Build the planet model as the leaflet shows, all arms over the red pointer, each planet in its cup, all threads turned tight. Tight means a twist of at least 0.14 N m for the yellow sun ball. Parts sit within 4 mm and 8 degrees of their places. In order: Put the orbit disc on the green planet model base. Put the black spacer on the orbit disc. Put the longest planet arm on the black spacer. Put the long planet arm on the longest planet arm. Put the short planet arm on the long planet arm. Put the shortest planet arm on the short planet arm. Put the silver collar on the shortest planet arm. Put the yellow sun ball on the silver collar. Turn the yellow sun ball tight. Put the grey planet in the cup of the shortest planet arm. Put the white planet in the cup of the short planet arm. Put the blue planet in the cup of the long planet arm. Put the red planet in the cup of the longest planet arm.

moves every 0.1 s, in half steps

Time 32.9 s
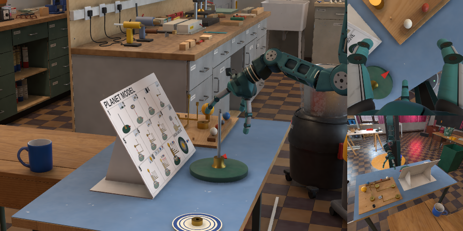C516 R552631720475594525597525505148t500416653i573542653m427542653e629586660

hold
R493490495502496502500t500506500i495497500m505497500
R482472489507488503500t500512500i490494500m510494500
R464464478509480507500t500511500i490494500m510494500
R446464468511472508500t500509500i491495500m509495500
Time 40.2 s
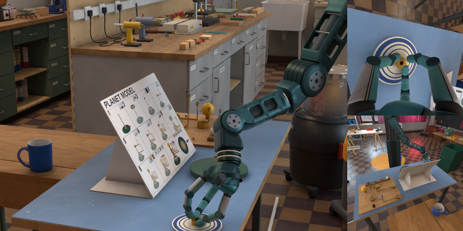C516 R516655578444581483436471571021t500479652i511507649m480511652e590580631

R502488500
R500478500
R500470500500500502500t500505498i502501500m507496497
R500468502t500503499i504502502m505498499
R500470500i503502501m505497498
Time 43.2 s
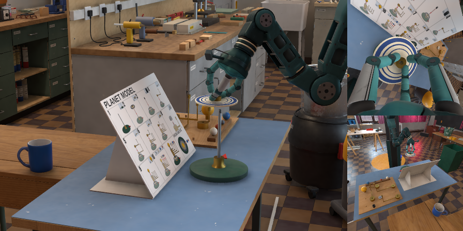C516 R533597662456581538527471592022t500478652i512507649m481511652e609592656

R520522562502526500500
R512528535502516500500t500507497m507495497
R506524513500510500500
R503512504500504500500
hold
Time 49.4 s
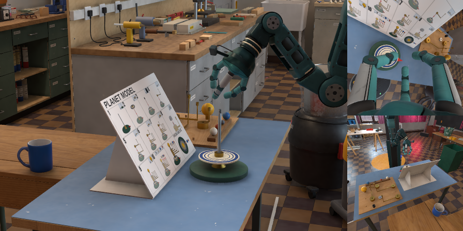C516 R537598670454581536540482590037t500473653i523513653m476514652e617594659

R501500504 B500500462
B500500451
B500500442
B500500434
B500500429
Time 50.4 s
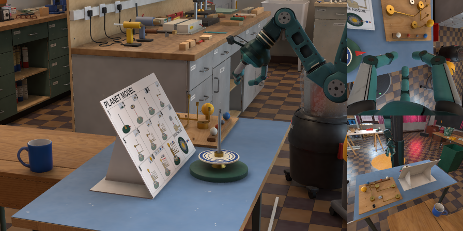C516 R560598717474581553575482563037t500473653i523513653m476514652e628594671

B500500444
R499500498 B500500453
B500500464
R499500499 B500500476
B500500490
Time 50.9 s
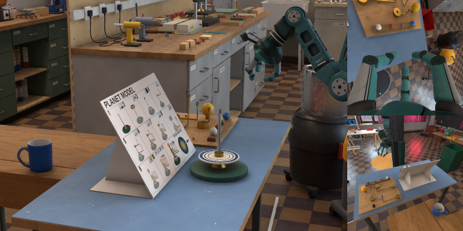C516 R575598732484581557586482549037t500473653i523513653m476514652e633594674

R497500497 B505500503
B514500516
B526501528
B537501540
B547502549
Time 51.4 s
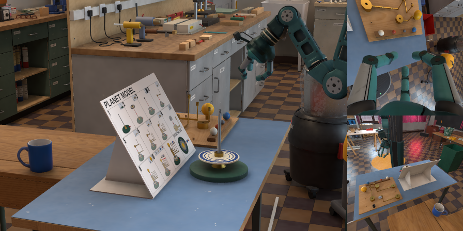C516 R566597736481580556582482554037t500473653i523513653m476514652e627594683

R495502507 B554503557
B560503563
B564504565
B565504567
B564504566
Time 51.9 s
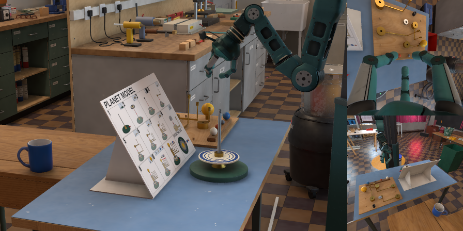C516 R534597745468581550567482572037t500473653i523513653m476514652e607594708

B560504562
B555503557
B547502548
B538502539
B527501529
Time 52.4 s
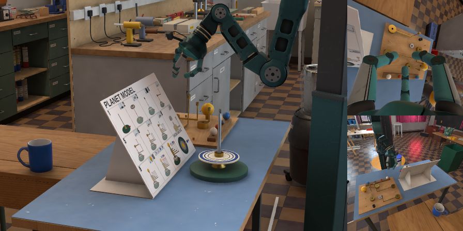C516 R506598746459581542551482584037t500473653i523513653m476514652e585594724

B516501515
R506498498
hold
hold
hold
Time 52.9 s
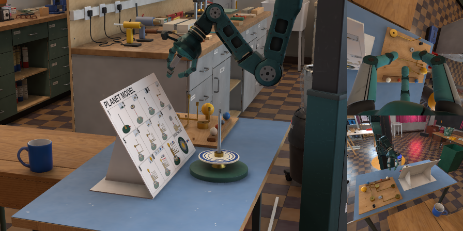C516 R503598746458581541549482586037t500473653i523513653m476514652e582594726

hold
hold
hold
hold
hold
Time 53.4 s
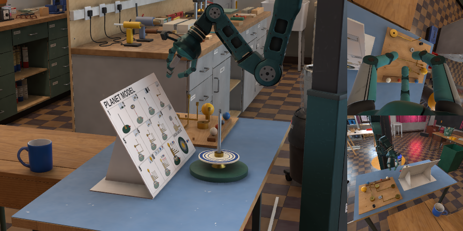C516 R503598746458581541548482586037t500473653i523513653m476514652e582594726

E505490
E513475
E518465
E514471
hold
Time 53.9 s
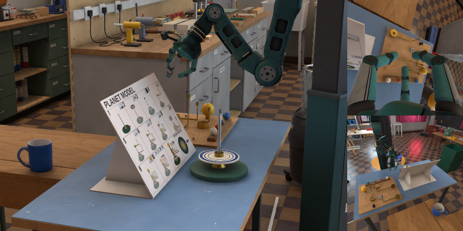C516 R502598746457581541548482586037t500473653i523513653m476514652e582594726

hold
hold
hold
hold
hold
R499482506495494503500
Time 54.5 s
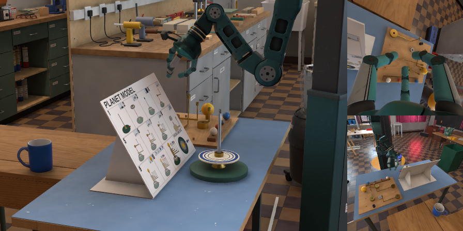C516 R503597746457581540548483586037t500473653i523513653m476514652e582594726

R498464519487488507500
R493462546486488509500
R486474572486490511500
R485496589492492510500
R487518595500494508500
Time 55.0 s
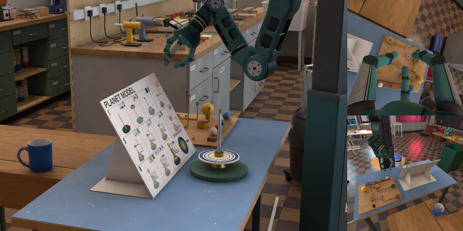C516 R499592762446580527540496592037t500473653i523513653m476514652e576591736

R488532592507496505500
R490538590513496502500
R491544586516496497500
R493550585515496493500
R492554583513496491500
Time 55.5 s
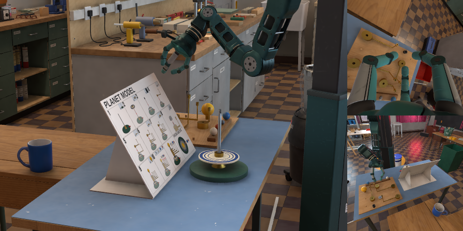C516 R496604787446578533535486592037t500473653i523513653m476514652e575590744

R492558581509494492500
R489560576503488493500
R486560572499484496500
R485558558494484501500
R484554544491484504500
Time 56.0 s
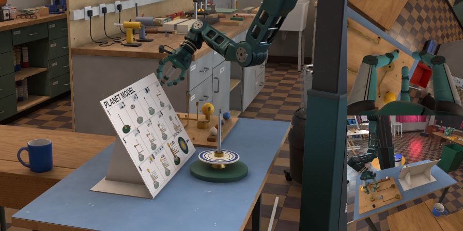C516 R492620805444579525523486596037t500473653i523513653m476514652e570584756

R484540530491484504500
R487526515493488504500
R493514506496494503500
hold
hold
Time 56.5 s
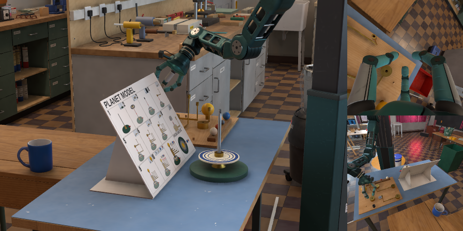C516 R490625808441579517516490598037t500473653i523513653m476514652e567579763

hold
R502502500
R500510500e500510500
R500526500e500526500
R500540500e500538500
R500550500e500542500
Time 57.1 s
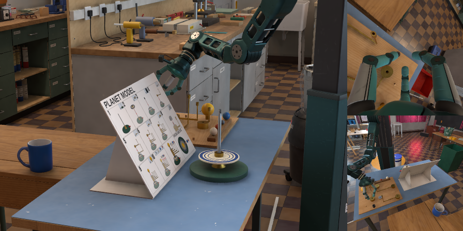C516 R490630808441579517516490598037t500473653i523513653m476514652e567584763

R500550500e500542500
R500544500e500542500
R500538500e500542500
R500528500e500542500
R500514500e500526500
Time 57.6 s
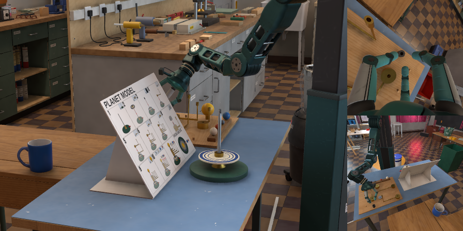C516 R490641808441579518516490598037t500473653i523513653m476514652e567595763

hold
hold
hold
hold
R488516502
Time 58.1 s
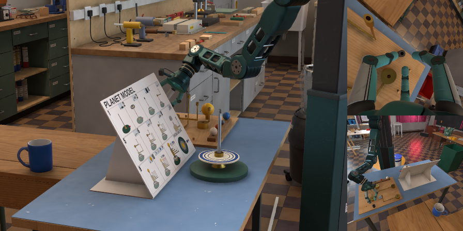C516 R490642808441579518516490598037t500473653i523513653m476514652e567596763

R476532505500500498500
R475536505
R479530506
R483526506
R484522503
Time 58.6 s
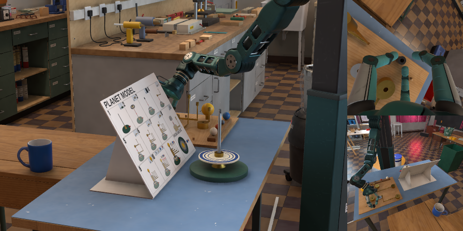C516 R484651810442579517516490598037t500473653i523513653m476514652e561591767

R492512502
R498504500
hold
hold
R500502500t500503500i497498500m502499500
R500504500t500509500i492496500m507496500
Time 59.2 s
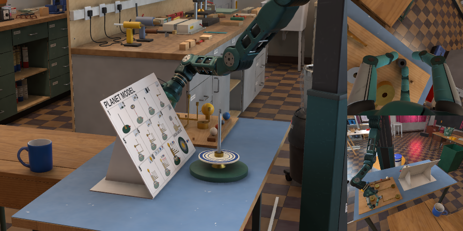C516 R483652810441579517516490598037t500473653i523513653m476514652e560590768

Rt500502499i498499499m502499499
Rt500505498i493496497m507496497
Rt500504500i496498500m503498500
Rt500503501i497498501
Rt500497500i498499501m497502501
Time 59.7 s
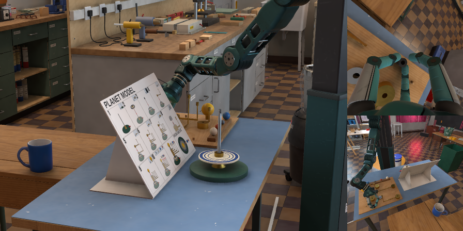C516 R483653810441579517516490598023t500480653i516509652m482510652e560590768

Rt500502499i499499499m502499499
R500492500t500506497i495497497m507496497
R500482500t500508497i493496496m509495496
R502476500
R502472500i497498499
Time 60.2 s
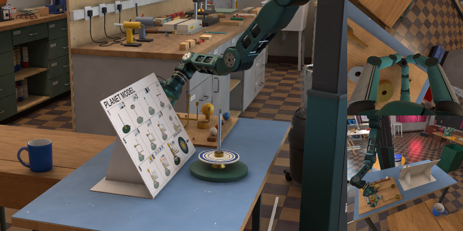C516 R483650810442579517516490598017t500481651i510506649m483510652e561591767

R500472500
R500476500
R500486500
hold
hold
hold
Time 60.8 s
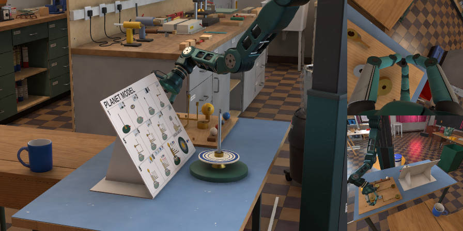C516 R483644810442579517516490598016t500482651i509505649m483510652e561591766

R500492500e500494500
R500480500e500480500
R500466500e500466500
R500456500e500460498
R500446500e500460498
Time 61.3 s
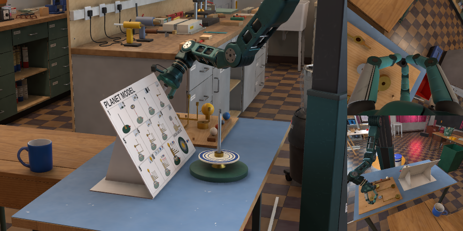C516 R483637810442579517516490598016t500482651i509505649m483510652e561585766

R500452498e500462498
R500462498e500462500
R500464500e500462500
R500462502e500462500
R500464500t500505499i498499499m507496497e500462500
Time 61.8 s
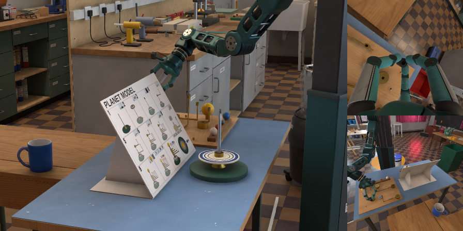C516 R483626810442579517516490598016t500482651i509505649m483510652e561575766

R500464500e500462500
R500464500e500462500
R500462500e500462500
R500462500e500462500
R500462500e500462500
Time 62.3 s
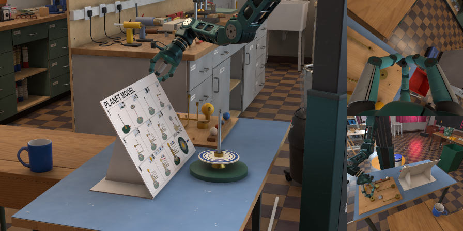C516 R483615810442579517516490598015t500482652i508505649m483510652e561564766

R500468500e500462500
R500478500e500464500
hold
hold
hold
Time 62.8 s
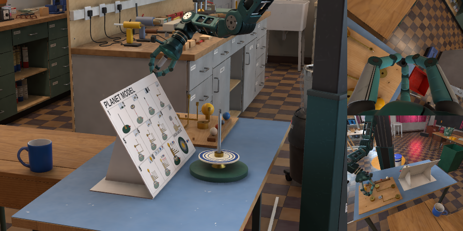C516 R483611810442579517516490598015t500482652i508505649m483510652e561557766

hold
R502496498
R505482487502502500500
R509466474
R518458447502502500500
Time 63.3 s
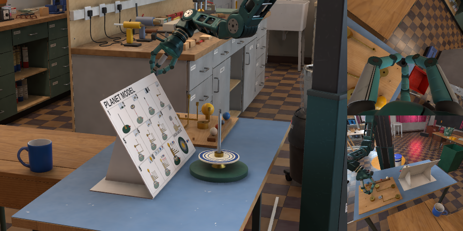C516 R484607807442579519517489598015t500482652i508505649m483510652e563561763

R526456425
R533462410502500498500
R535470403504498497500
R535478401502496498500
R535484401502494498500
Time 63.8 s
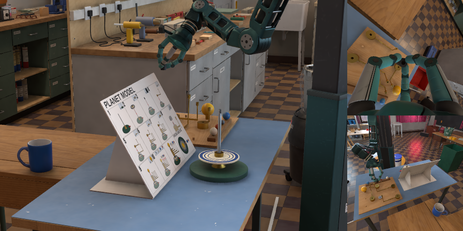C516 R493597784443580520516487598015t500482652i508505649m483510652e573572746

R535488401502492500500
R537490399502490500500
R537490399502488500500
R535492401502486500500
R535496401502484498500i499500499m506495497
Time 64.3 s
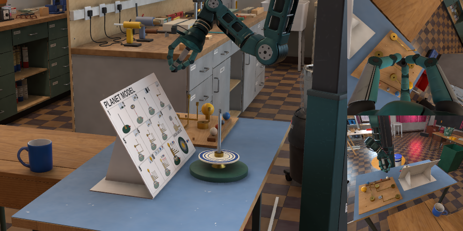C516 R503594756442579517507484598015t500482652i508505649m483510652e585578731

R535498401500482498500
R535498403500480500500i499501499m506495497
R537498403500476500500i499501499m506495497
R537500401500474500500i499501500m506495497
R535502403500472500500i499501500m506495497
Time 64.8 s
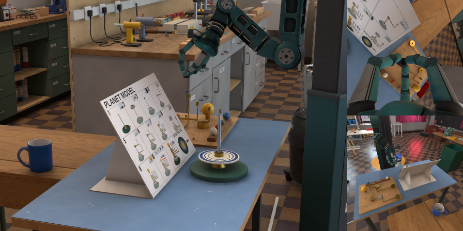C516 R514594729440580507487482598015t500482652i508505648m483510652e599579722

R535504403500468500500i499501500m507495497
R535504403500466500500
R535506403500464500500
R535508403500464500500
R535508403500462500500
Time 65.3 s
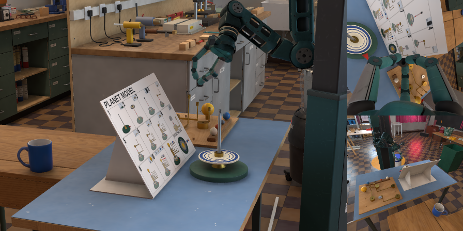C516 R524595702441580489458481589015t500482652i508505648m483510652e608578722

R533510403498462500500
R533514403498462500500
R532516406500464500500
R529516414500468498500
R526518425498472498500
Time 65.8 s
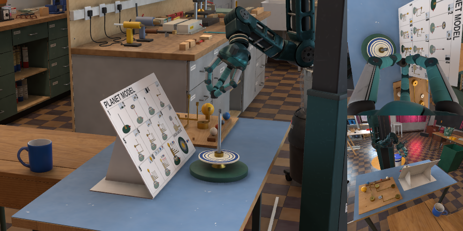C516 R533599678446580473433480572015t500482652i508505648m483510652e607578727

R517516445498478500500
R511514463498486500500
R505508483
hold
hold
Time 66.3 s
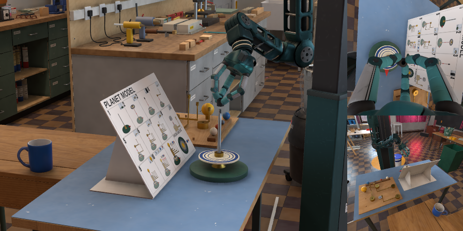C516 R537602667451579465424480562015t500482652i508505648m483510652e605578727

R498508502500498498500
R499514504
R499514504498500500500
R498514502
R500514500
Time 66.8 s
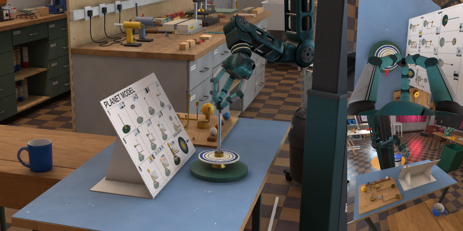C516 R536605668451579464424481562015t500482652i508505648m483510652e607578727

R500512500
hold
hold
R500500500
hold
R500504500
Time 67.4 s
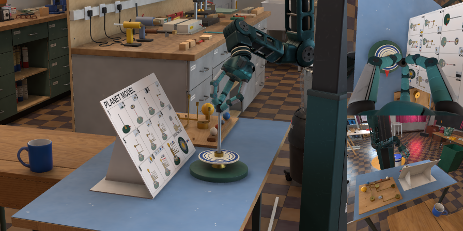C516 R536607668451579464424481562015t500482652i508505648m483510652e607578728

R500520500
R500540500498500498500
R500554502493500495500
R498562502491500494500
R498568500491500494500i501500501
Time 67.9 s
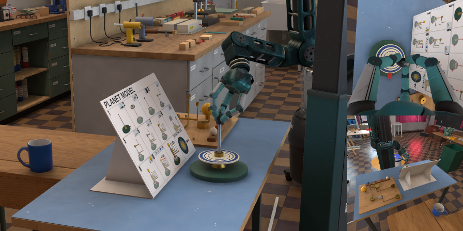C516 R536616668453579461423485563015t500482652i508505648m483510652e609578728

R498570500493498495500
R500572500t499506497m506496497
R500570498
R500556500
R500538500
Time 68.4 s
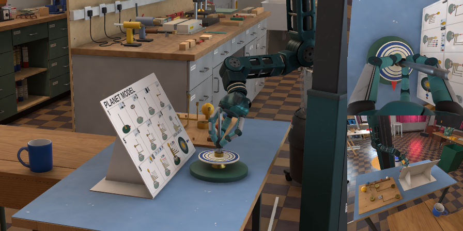C516 R536636668455579457423490562016t500482652i509505649m483510652e609578727

R500520500
hold
hold
R500504498t500504498m504497498
R500506498t500501500m502499500
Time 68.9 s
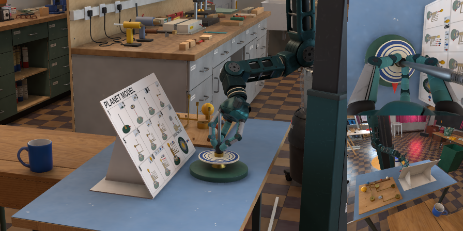C516 R536639668455579458423490563016t500481652i509505649m483510651e608578727

Rt500499500m499500500
Rt500499500i501501500m499501500
Rt500498500i502501500m498501500
Rt500498500i503502500m498501500
Rt500494500i508505501m495503500
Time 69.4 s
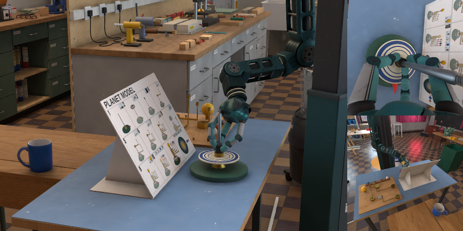C516 R536639668455579458423490562022t500478652i511507649m481511652e608578727

Rt500494500i511506502m492505500
Rt500495500i511506503m491505501
Rm491505501
R500496500t500497500i506503501m496502501
R500476500t500492500i509505500m495503500
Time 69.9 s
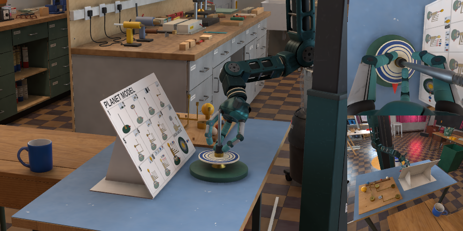C516 R536638668455579458423490562043t500471652i524514652m471517652e608578727

R500452502t500490500i510506500m495503500
R500424502m496502500
R500404500
R500394498
R498390500500502498500
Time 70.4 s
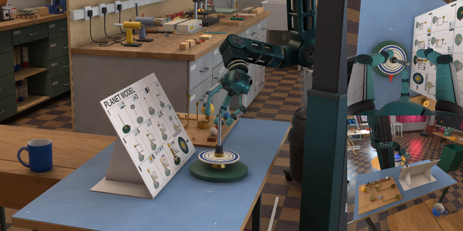C516 R536614668455579458423490563059t500462652i533519652m467519652e609578727

R490394510501508496500
R482402524502516491500
R470420545502526489500
R462442563500534492500
R458462572499538494500
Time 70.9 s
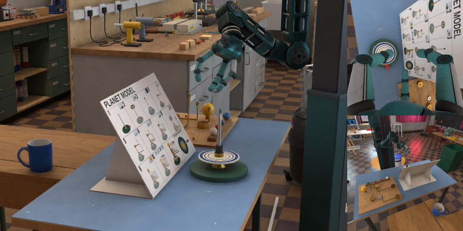C516 R529593679453583468438494578060t500462652i533519652m467519652e601579723

R460474573497540496500
R460484575498540498500
R462494575496538501500
R463500577495538503500
R465506579495538505500
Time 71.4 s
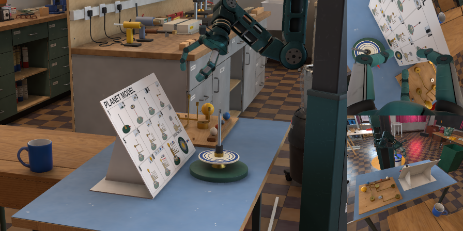C516 R518590701445582483469499595060t500462652i533519652m467519652e599579722

R467514580497538505500
R468522582496540503500
R468530584496540503500
R468540584496538501500
R470552586495536495500
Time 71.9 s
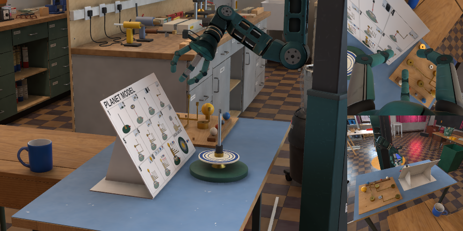C516 R509598724441581500505504600060t500462652i533519652m467519652e601579721

R474562583494536491500
R476572574495534485500
R481580565493530477500
R484582552490524473500
R488580539492520469500
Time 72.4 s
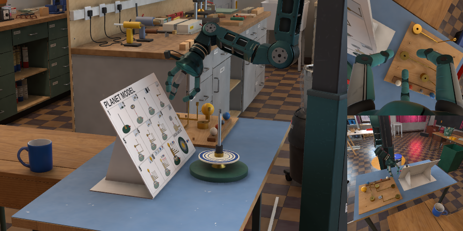C516 R504617741457590508531507595060t500462652i533519652m467519652e593579725

R491576526491516467500
R492572520491512465500
R495566513491510465500
R494562509491508467500
R495552505492506471500
